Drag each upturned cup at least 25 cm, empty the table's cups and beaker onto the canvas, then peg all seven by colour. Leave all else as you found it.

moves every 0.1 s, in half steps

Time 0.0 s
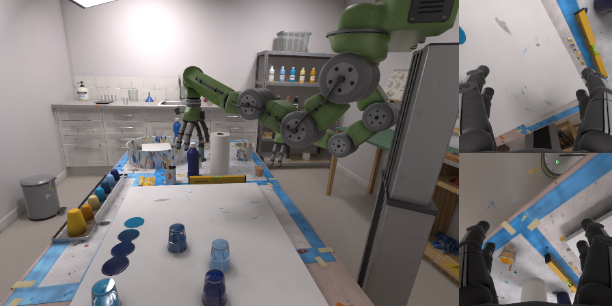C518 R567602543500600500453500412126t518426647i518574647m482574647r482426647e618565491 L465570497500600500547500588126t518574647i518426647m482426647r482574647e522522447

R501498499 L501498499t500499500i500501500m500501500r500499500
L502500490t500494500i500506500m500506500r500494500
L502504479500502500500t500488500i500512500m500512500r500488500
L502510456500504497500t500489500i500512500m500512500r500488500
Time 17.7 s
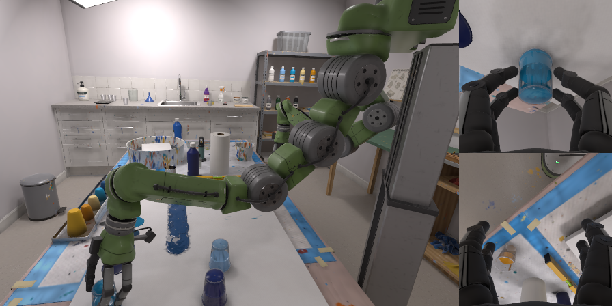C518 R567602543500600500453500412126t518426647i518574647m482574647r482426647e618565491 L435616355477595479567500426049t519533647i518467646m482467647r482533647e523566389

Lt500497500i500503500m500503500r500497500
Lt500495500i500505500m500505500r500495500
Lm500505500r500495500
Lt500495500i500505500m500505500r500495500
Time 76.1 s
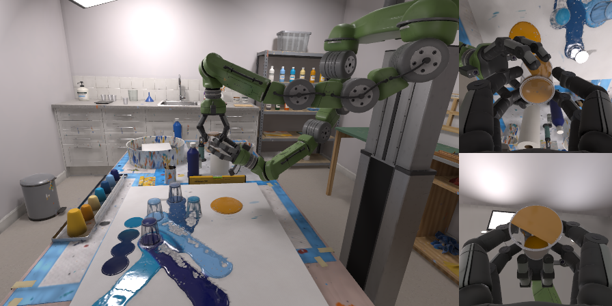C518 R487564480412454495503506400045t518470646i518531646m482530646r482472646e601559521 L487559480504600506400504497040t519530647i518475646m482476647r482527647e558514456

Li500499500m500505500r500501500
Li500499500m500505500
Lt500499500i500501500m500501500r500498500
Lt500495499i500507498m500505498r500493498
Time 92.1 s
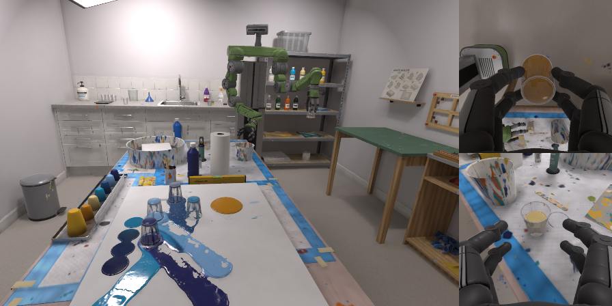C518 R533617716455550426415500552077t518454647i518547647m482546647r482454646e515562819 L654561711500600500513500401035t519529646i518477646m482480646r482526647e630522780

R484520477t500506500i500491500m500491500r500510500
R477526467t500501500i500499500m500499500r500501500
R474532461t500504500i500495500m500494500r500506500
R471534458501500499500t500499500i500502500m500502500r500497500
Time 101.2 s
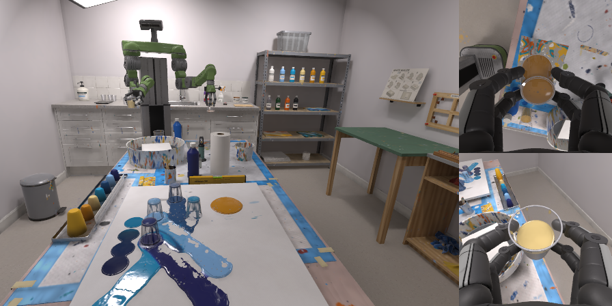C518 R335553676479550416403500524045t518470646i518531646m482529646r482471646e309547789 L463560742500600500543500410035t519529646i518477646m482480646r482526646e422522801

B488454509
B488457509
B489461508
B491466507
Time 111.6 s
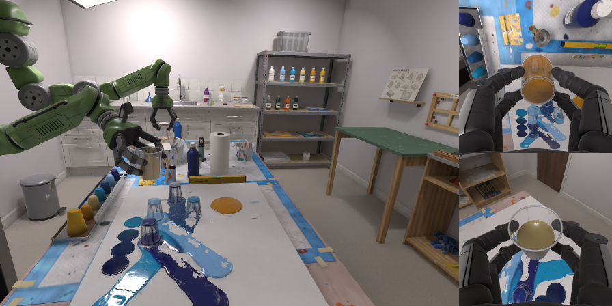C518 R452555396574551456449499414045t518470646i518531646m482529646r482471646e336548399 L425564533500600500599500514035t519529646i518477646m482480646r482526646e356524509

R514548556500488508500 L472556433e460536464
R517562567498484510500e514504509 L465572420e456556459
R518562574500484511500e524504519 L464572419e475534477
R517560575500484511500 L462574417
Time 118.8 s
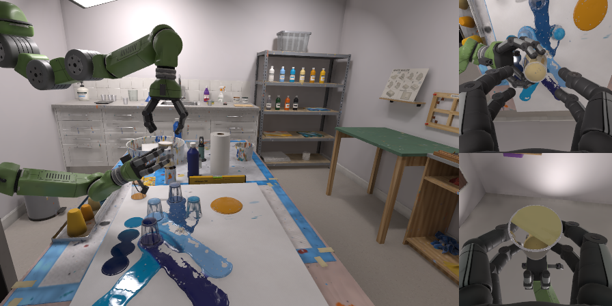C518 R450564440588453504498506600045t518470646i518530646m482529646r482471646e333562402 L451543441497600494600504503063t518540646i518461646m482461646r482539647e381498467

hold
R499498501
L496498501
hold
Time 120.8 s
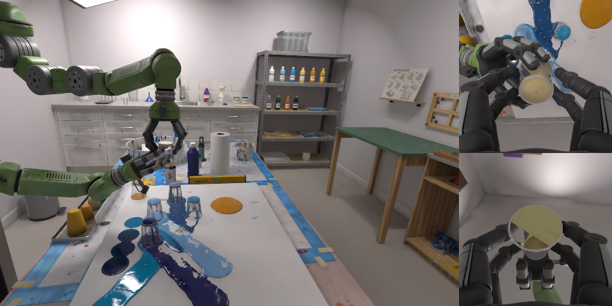C518 R450564440588453504498506600045t518470646i518530646m482529646r482471646e333562402 L450559440497600494600503502052t518534647i518466646m482466647r482534647e379510467

Lt500495500i500505500m500505500r500495500
Lt500495500r500495500
Lt500495500i500505500m500505500r500495500
Lt500495500i500505500m500505500r500495500
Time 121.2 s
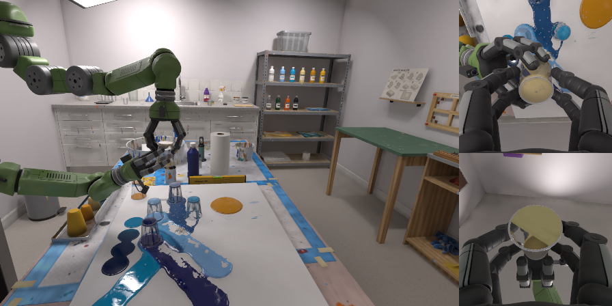C518 R450564440588453504498506600045t518470646i518530646m482529646r482471646e333562402 L450559440497600494600503502041t518528647i518471647m482471647r482528647e379510467

Lt500495500i500505500m500505500r500495500
Lt501500500i500505500m500505500r500495500
Lt500501500i500499500m500505500r500495500
Lt500498500i500501500m500501500r500499500
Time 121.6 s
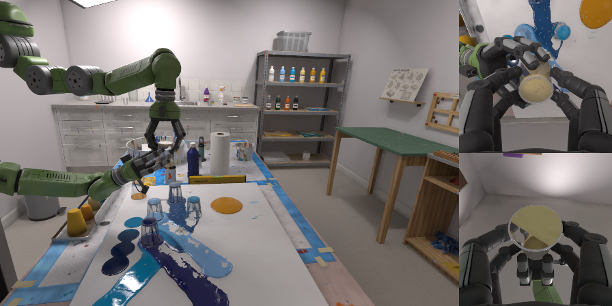C518 R450564440588453504498506600045t518470646i518530646m482529646r482471646e333562402 L450559440497600494600503502039t519528647i518473647m482475647r482525647e379510467

Lt500494499i500507498m500506498r500494498
Lt500491498i500511497m500510497r500490497
Lr500490497
hold
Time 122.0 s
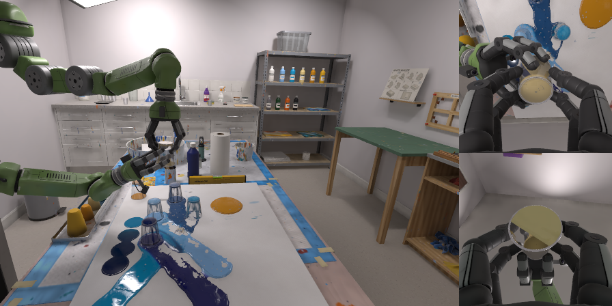C518 R450564440588453504498506600044t518470646i518530646m482529646r482471646e333562402 L450559440497600494600503502035t519526647i518475646m482477646r482523646e379510467

hold
hold
hold
L494498503
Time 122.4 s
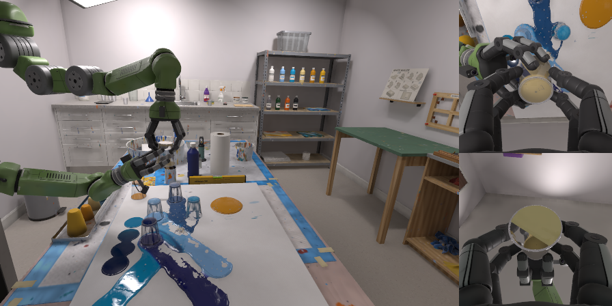C518 R450564440588453504498506600044t518470646i518530646m482529646r482471646e333562402 L450559440497600494600503502035t519526647i518475646m482477646r482523646e379510467

hold
hold
Lt500492498i500510498r500489497
Lt500493498i500509498m500508498r500491498
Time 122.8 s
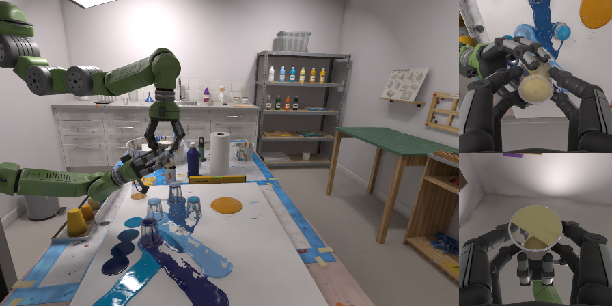C518 R450564440588453504498506600044t518470646i518530646m482529646r482471646e333562402 L450559440497600494600503502035t519526647i518475646m482477646r482523646e379511467

Rt500507499i500489498m500490498r500510498 Lt500491497i500511497m500510497r500489496
Rt500502500i500496500m500496500r500503500 Li500512496m500511496r500487496
R499498501500498500500t500499500i500501500m500501500r500499500 Lt500490497i500513496m500512496
Rt500499500i500501500m500501500r500499500
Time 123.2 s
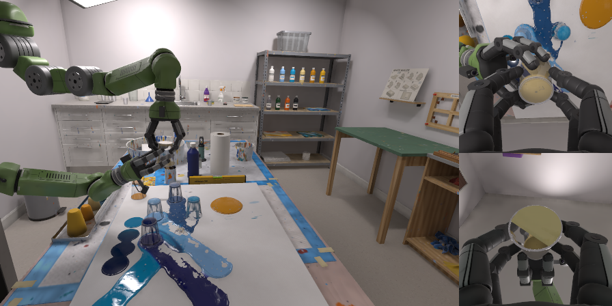C518 R450564440588453505497506600047t518468647i518532647m482531647r482470646e333562402 L450559440497600494600503502034t519525646i518475646m482478646r482523646e379511467

R497498500500500500500t500498500i500502500m500502500r500498500
R489500500500500503500t500498500i500502500m500502500r500498500
R477502499500500506500t500495500i500505500m500506500r500494500 Lt499493498i500508498m500507498r500491498
R458506499500500508500t500490500i500512499m500512500r500488500
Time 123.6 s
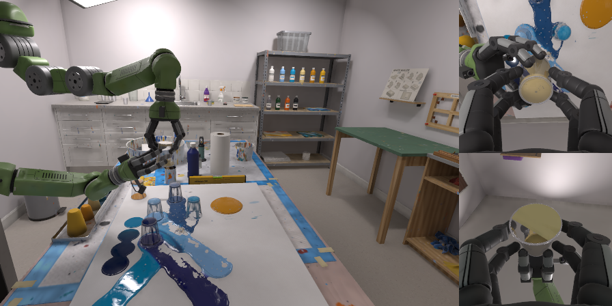C518 R447565440589456505497506600056t518464647i518537647m482535647r482466646e331562401 L450559440497600494600503502034t519525646i518475646m482477646r482523646e379511467

R441508499503500511500t500489500i500513499
R431510497502500514500t500493500i500508499r500492500
R434508491504500516500i500502500
R447506476511502517500i500498500
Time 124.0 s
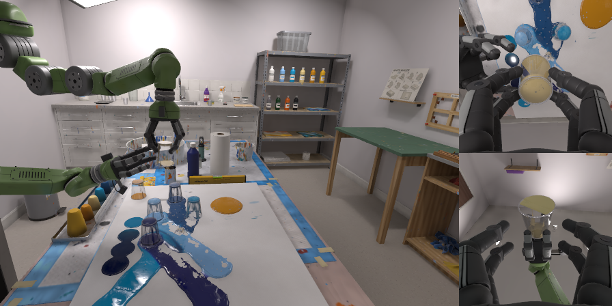C518 R434567438594466504497503600074t518456647i518546646m482544647r482457646e319560394 L450559440497600494600503502034t518525646i518475646m482477646r482523646e379511467

R466500455522506517500
R487496432532512519500
R503492414541516519500
R512488411549518517500
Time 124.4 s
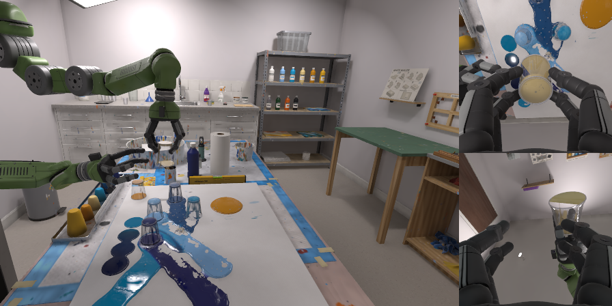C518 R433567423597480489506478597072t518456647i518544646m482544647r482456646e312556388 L450559440497600494600503502034t518525646i518475646m482477646r482523646e379511467

R516486418553518513500
R520484431559518510500
R525482443565520504500 L497498506
R529480453569520500500 L494498517
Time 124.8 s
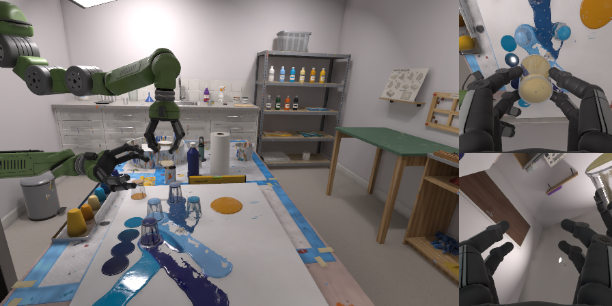C518 R438564408596494471519440578072t518456647i518544646m482544647r482456646e311553389 L450559440497600494600503502034t518525646i518475646m482477646r482523646e379511468

R532480458572520495500 L489498532
R532480461572520495500 L482500559503498500500
R532480464574520496500 L477500586503496500500
R529478464575520495500 L471502603
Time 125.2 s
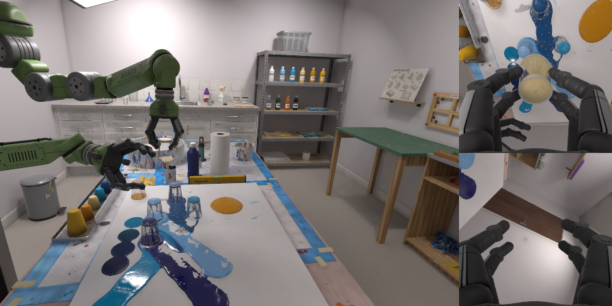C518 R445561399591510459525409533072t518456647i518544646m482544647r482456646e317552392 L447559453498600495600502503034t518525646i518475646m482477646r482523646e376515473

R528478465574520493500 L468500611501496499500t500492498i500511497m500510497r500490497
R523480469572522489500e521494508 L468500614503496500500t500491498i500513497m500512497r500488497e465506556
R519482476570524486500e535500514 L469500612503496500500t500490497i500513496r500488496e468496553
R513486485570528483500 L469502612504496502500e471496550
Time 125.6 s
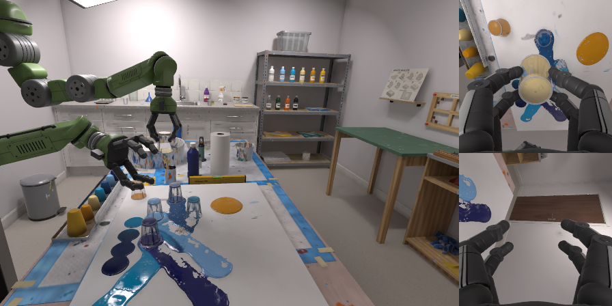C518 R450558393585525454517404480072t518456647i518544646m482544647r482456646e323550395 L441559476499600495600501506034t518525646i518475646m482477646r482523646e368518485

R509488492571530479500 L469504612504494502500
R502488496570532475500 L469502612m500513496
R499490499567532475500 L469502612503496500500
R499486501569534473500 L469500612503496500500t500492498i500512497m500511497r500491497
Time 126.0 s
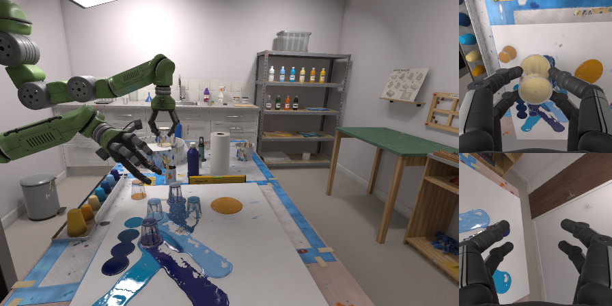C518 R451556392580534450492425435072t518456647i518544646m482544647r482456646e329550397 L435560500499600497600501509034t518525646i518475646m482477646r482522646e362519495

R499486501569534473500 L469500610503496500500i500513497m500512497r500489497
R497488500569534473500 L471500608503496500500i500511497m500510497r500490497
R499490499567534475500 L471500608503496500500t500493498i500510498m500509498r500492498
R499488499566532473500 L472500604504496499500i500509498m500508498
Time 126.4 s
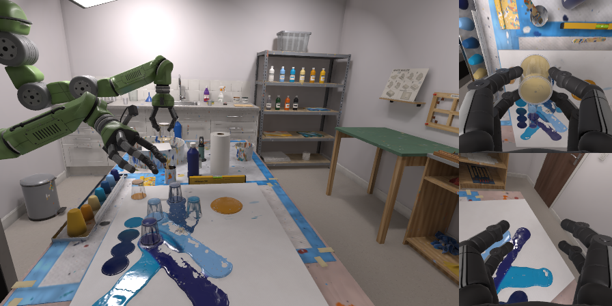C518 R451554393575544451462467413072t518456647i518544646m482544647r482456646e334550399 L429560522500600498599501512034t519525646i518475646m482477646r482523646e358519504

R499490499563530476500 L472502596503496500500
R497492497547524483500 L479500570503496500500i500511497m500509498
R499494499529516489500 L486498544
R499496499514508495500 L493498518
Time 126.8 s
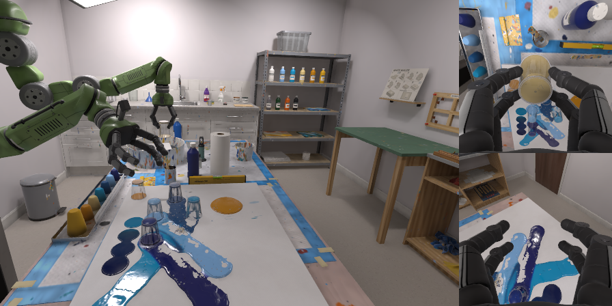C518 R451553393573550454447499415072t518456647i518544646m482544647r482456646e336550399 L426561536500600499599500514034t519525646i518474647m482477647r482523646e356519510

R497498497
hold
hold
hold
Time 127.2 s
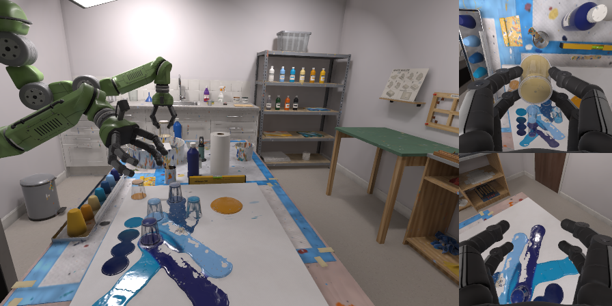C518 R451553392573550454447500415072t518456647i518544646m482544647r482456646e336550399 L426561536500600500599500514034t519525646i518474647m482477647r482523646e356519510

L497498500
L499498499
hold
hold
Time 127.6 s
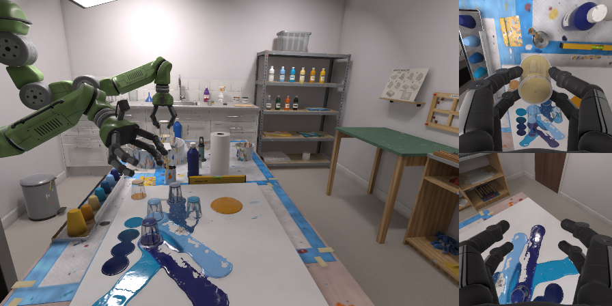C518 R451553393573550454447499415072t518456647i518544646m482544647r482456646e336550399 L426561536500600500599500514034t519525646i518474647m482477647r482523646e356519510

hold
hold
hold
hold
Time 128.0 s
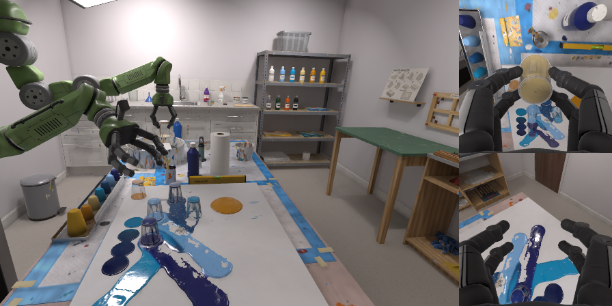C518 R451553392573550454447499415072t518456647i518544646m482544647r482456646e336550399 L426561536500600500599500514034t519525646i518474647m482477647r482523646e356519510

hold
B500504503
B500511508
B499521515
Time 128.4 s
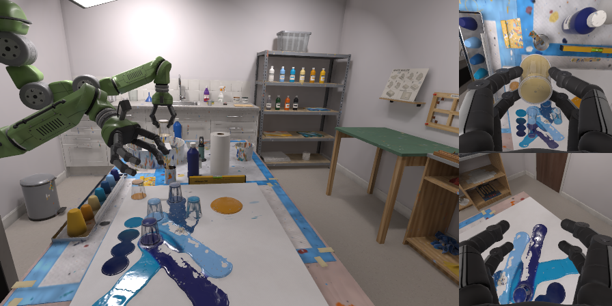C518 R451553396574550455448500414072t518456647i518544646m482544647r482456646e336550401 L424560539500600500599500516034t519525646i518474647m482477647r482523646e355519512

B499529521
B499537527
B499544532
B498551537
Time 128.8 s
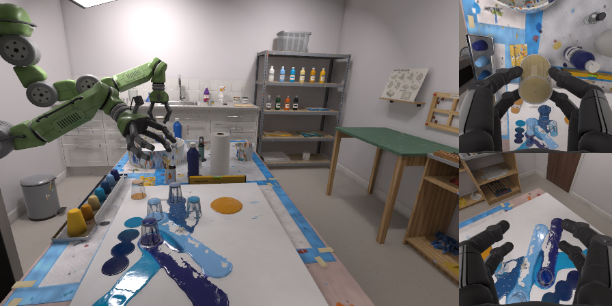C518 R451553426577550461455500410072t518456647i518544646m482544647r482456646e336550419 L413561566500600500597500524034t519525646i518474647m482477647r482523646e347519531

B497556541
B497560544
B496563546
B496565547
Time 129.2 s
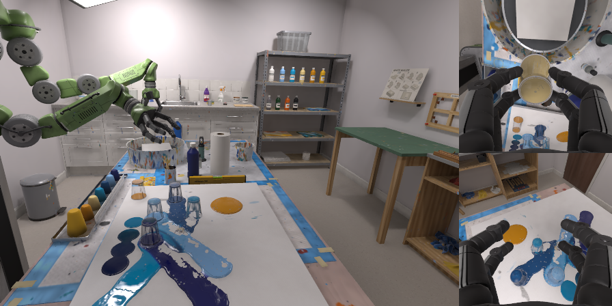C518 R446553471582550471467499406072t518456647i518544646m482544647r482456646e333550448 L390561605500600500593500536034t519525646i518474647m482477647r482523646e330519561

B496565548
B497565548
B497564547
B497561544
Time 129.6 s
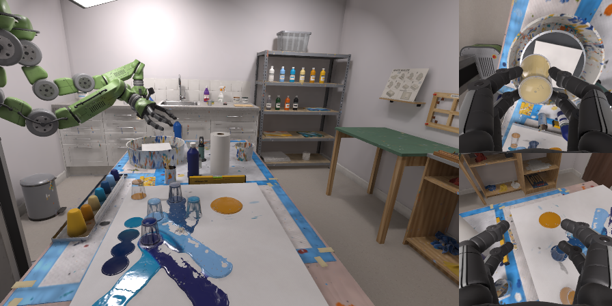C518 R434553518585550482480499402072t518456647i518544646m482544647r482456646e326550480 L360561643500600500588500548034t519525646i518474647m482477647r482523646e307519591

B497556541
B497551537
B498545533
B498539528
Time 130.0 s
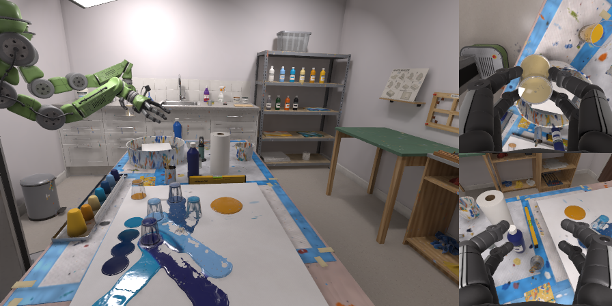C518 R420553552586550491490499400072t518456647i518544646m482544647r482456646e316550504 L334561669500600499582500557034t519525646i518474647m482477647r482523646e285519612

Li501510497m501509497r501493498 B499531523
B499523517
B500513510
B501506505
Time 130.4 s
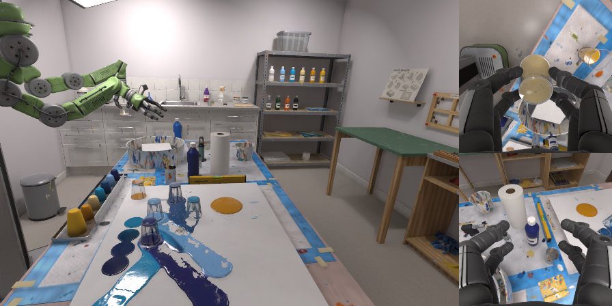C518 R414553566586550495495499400072t518456647i518544646m482544647r482456646e311550515 L323561679500600499580500561034t519525646i518475646m482477646r482523646e275519622

B505506509
B511512522
B519522537
B525531551
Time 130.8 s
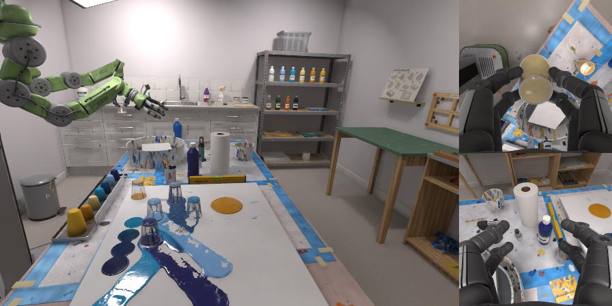C518 R413553583586550502502500400072t518456647i518544646m482544647r482456646e312550525 L313559689499600501575500566034t519525646i518475646m482477646r482523646e270519629

B531539562
B535544571
B537546575
B537547577
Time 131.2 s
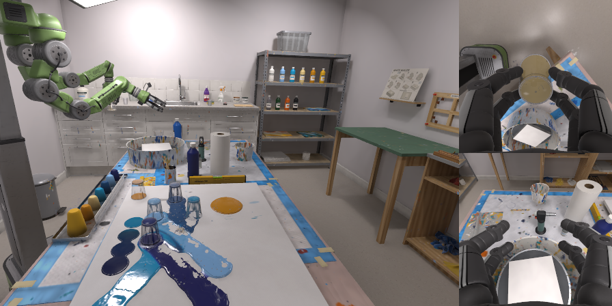C518 R397553640584550519522499403072t518456647i518544646m482544647r482456646e312550559 L278561724500600499560501580034t519525646i518475646m482477646r482523646e250519653

B536546576
B534544572
B529538563
B525531552
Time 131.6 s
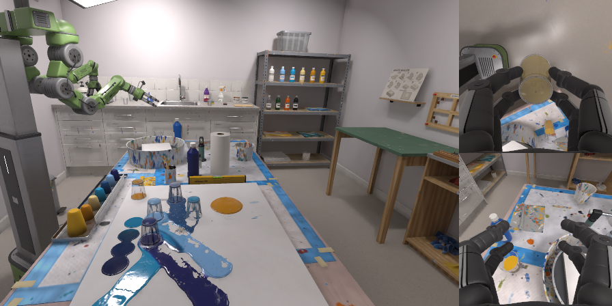C518 R371553688579550535541499409072t518456647i518544646m482544647r482456646e304550592 L239561746500600499543501590034t519525646i518475646m482477646r482523646e224519672

Li501510497m501508498r501492498 B520523540
B513515525
hold
hold
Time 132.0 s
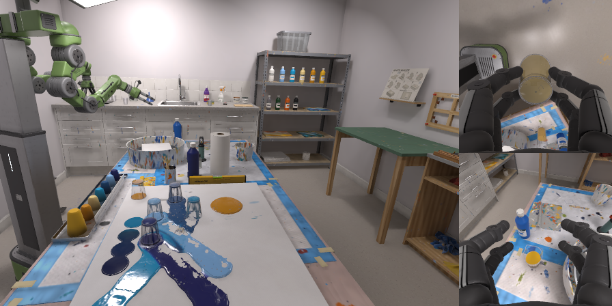C518 R362553702577550540546499411072t518456647i518544646m482544647r482456646e299550605 L226561752500600499537500593034t519525646i518475646m482477646r482523646e213519678

hold
hold
hold
hold
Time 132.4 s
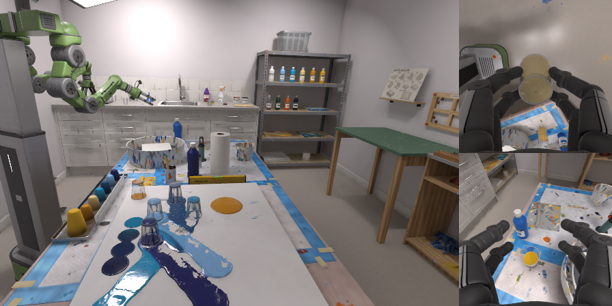C518 R363553700577550540547500411072t518456647i518544646m482544647r482456646e299550605 L227560751500600500537500593034t519525646i518475646m482477646r482523646e213519678

hold
hold
hold
hold
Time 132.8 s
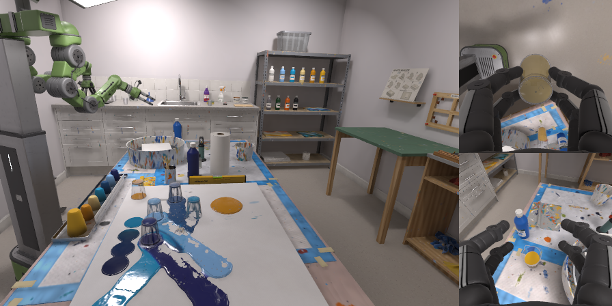C518 R362553701577550540547499411072t518456647i518544646m482544647r482456646e299550605 L226561751500600500537500593034t519525646i518475646m482477646r482523646e213519678

R502502496i500501500
R499520499t500494500i500506500m500506500r500494500
R494542500t500490500i500510500m500510500r500490500
R490574501
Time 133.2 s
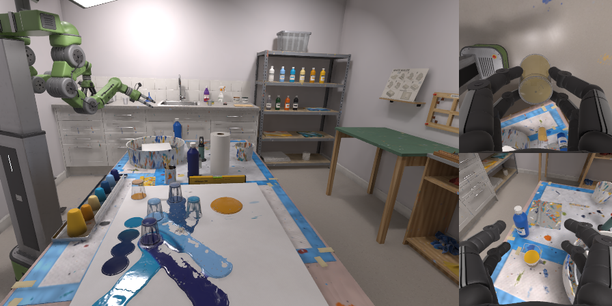C518 R362559701577550540546499411086t518448647i518551646m482550647r482450646e299551604 L227561751500600500537500593034t519525646i518475646m482477646r482523646e213519678

R487602501i500505500
R486618500 Lt499493498i501510497m501508498r501492498
R484620498 Li501510497m501508498r501492498
R486618500503498500500 Li501510497m501508498r501492498
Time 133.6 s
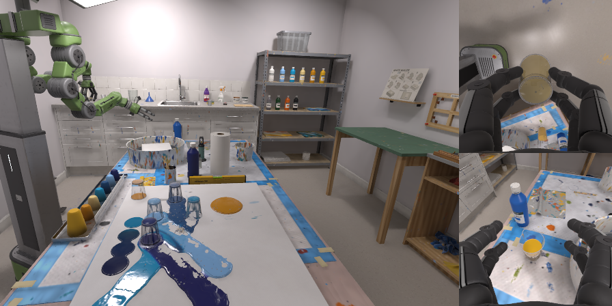C518 R359583701577550540546499411092t518446647i518554646m482553647r482447646e298557601 L227560751500600500537500593034t518525646i518475646m482477646r482523646e213519678

R486618500 Li501510498m501508498r501493499
R486618500 Li501510498m501508498r501493499
R486612500500498500500 Li501510498m501508498r501492498
R489588500 Li501510497m501508498r501492498
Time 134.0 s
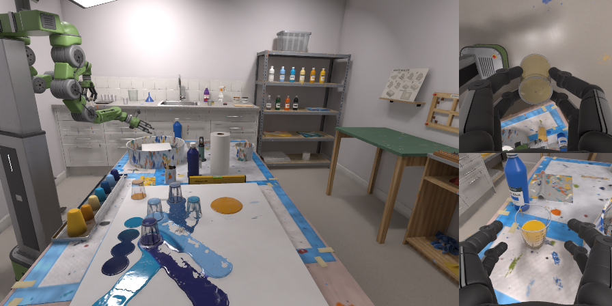C518 R356607702577550541547500412092t518446647i518554646m482553647r482447646e297562600 L227561751500600500537500593034t518525646i518475646m482477646r482523647e213519678

R493560498
R496530498
hold
hold
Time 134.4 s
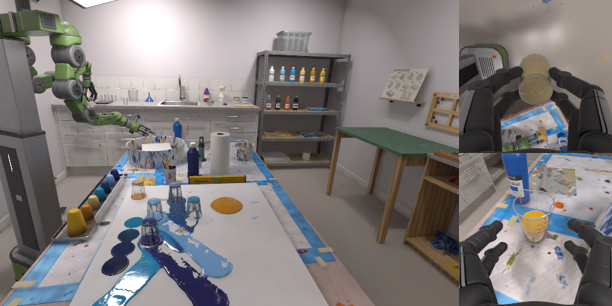C518 R356613702577550541547500412092t518446647i518554646m482553647r482447646e297563602 L227561751500600500537500593034t518525646i518475646m482477646r482523647e213519678

hold
R506502500t500504500i500497500m500497500r500503500
R513508505t500505500i500495500m500495500r500506500
R524520510t500508500i500489501m500490501r500511501
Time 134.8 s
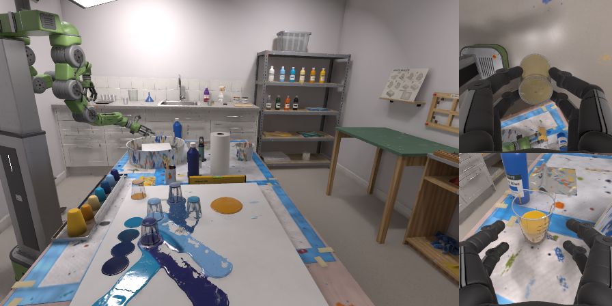C518 R357614703576550541547500412084t518450647i518550646m482550647r482450646e298563602 L226561751500600500537500593034t518525646i518475646m482477646r482523647e213519678

R532528516t500499500i500498500m500498500r500502500
R539532521t500499500i500501500m500501500r500498500
R542534524501498501500
R541534522
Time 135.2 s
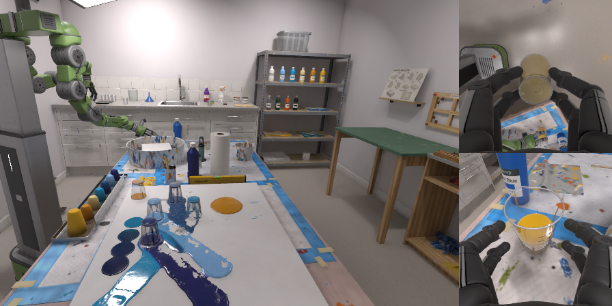C518 R366621708576550542548500412083t518450647i518549647m482549647r482451646e300563610 L227561751500600500537500593034t518525646i518475646m482477646r482523647e213519678

R536530518
R527522511499500501500i500501500
R515512507
R507504502
